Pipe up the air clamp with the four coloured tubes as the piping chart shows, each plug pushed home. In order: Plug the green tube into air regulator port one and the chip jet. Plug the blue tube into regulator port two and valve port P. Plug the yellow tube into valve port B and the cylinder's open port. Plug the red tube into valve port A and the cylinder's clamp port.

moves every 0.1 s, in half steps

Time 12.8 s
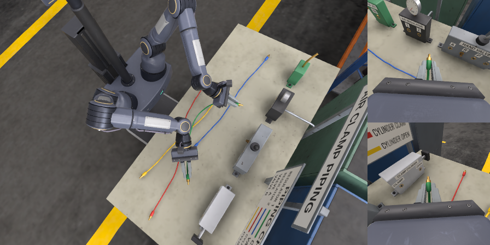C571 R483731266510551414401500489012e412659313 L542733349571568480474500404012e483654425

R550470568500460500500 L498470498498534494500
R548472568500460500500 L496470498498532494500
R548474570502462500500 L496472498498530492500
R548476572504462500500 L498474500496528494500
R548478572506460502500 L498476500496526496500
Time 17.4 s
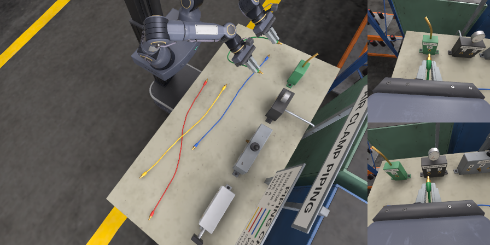C571 R567719385564560453441500419012e460653394 L595719425564562454442500419012e531649517

hold
hold
hold
hold
hold
R502512498 L502512498
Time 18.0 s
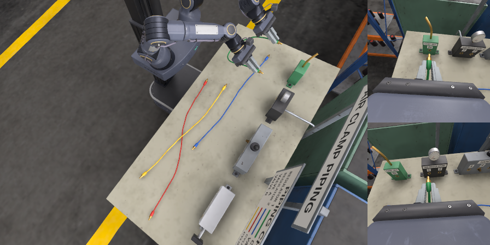C571 R568719386565560453441500419012e460653394 L595719425564562454442500419012e531649518

R508530494 L508530494
R516556488 L516556488
R522572484 L524574482
R528584480 L530586478
R532584478 L534586478
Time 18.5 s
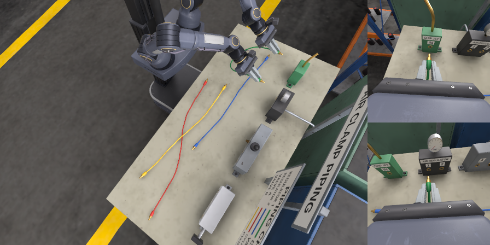C571 R574737381564561453441500419012e469660391 L602737421564562455442500419012e540654509

R536582474 L536582474
R542574470498498498500 L542574470
R548562466 L548562466
R548540464 L548540464
R538518472 L538518472
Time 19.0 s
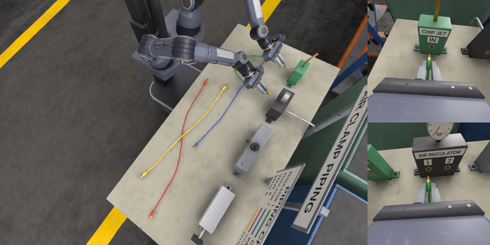C571 R586754372565560453442499419012e483673388 L614754412564562455442500419012e552668497

R526504480 L526504480
R512498492 L512498490
hold
hold
L498496502
hold
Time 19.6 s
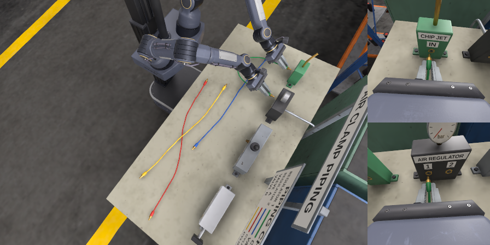C571 R589754371565560453442500419012e485676387 L617754410564562454442500419012e554670494

hold
hold
R500496502
hold
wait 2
R498500496 L498498496
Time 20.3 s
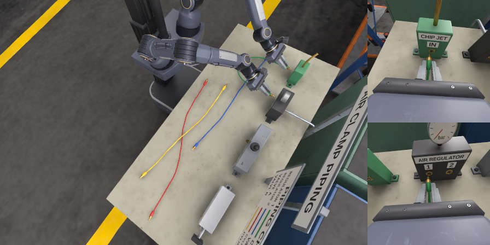C571 R589754371565560453442500419012e485676387 L617754410564562454442500419012e554670494

R500500494 L498500490
R504500490 L502500486
R508500490 L506498488
R510498490 L510498490
R510498492 L512498492
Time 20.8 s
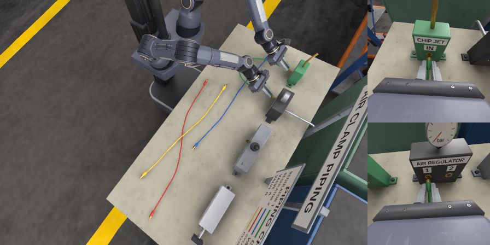C571 R591754368565560453442499419012e486678387 L619754407564562454442500419012e554672491

R510498492 L510498492
R508498494 L508496494
R508498494 L508498494
hold
R506500494500500498500
hold
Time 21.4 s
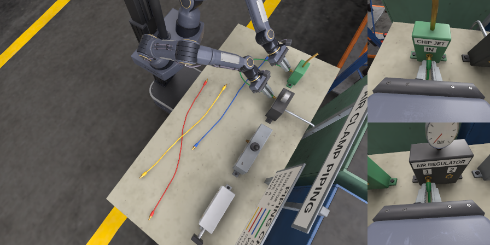C571 R592754368565560453442500419012e487679387 L620754406564562455442500418012e554673490

L508498494
R510498492 L512498490
R518498486 L518498488
R522498484 L520498486
R526498480 L526496482
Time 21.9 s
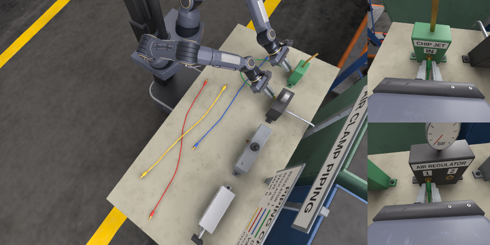C571 R593754367564561454441500419012e488680387 L621754405563563455442500418012e555674489

R530498476 L532496478
R534498474 L536498474
L534498476496502496500
R528498478
hold
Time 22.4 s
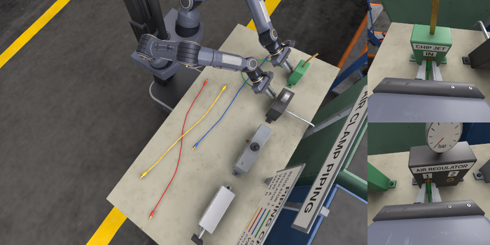C571 R594754366563562454441500419012e489682387 L622754404563564455442500419013e555676488

hold
R516498486 L518496488
R508498492 L510496494
R500498498 L502496498
R494498502 L496498502
R494498502 L496498502
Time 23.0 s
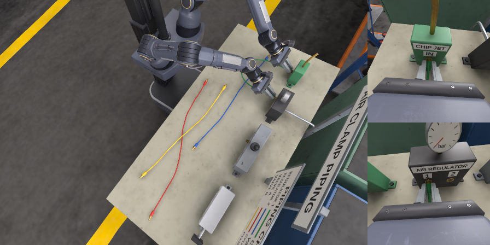C571 R594754366565560454442500419012e488680387 L622754404563563454442500419013e555674489

L496496502
hold
hold
R494498502500500500528 L496496502500500498527
hold
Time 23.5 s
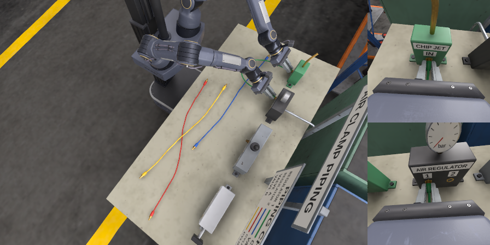C571 R594754366565560453442500419012e488680387 L622754404564562454442500419013e555674489

hold
L494496504
hold
hold
R494492502 L496494502
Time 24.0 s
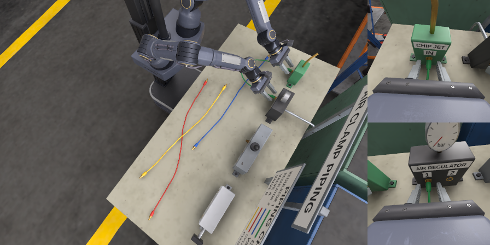C571 R593754366565560453442500419040e487679387 L621754405564562454442500419040e554673490

R484476506 L490482506
R468460504498506498500 L486470512498494498500
R450452498498516496500 L486466518496482496500
R442456490496526496500 L488468520496472494500
R440466484496534494500 L490470522496468492500
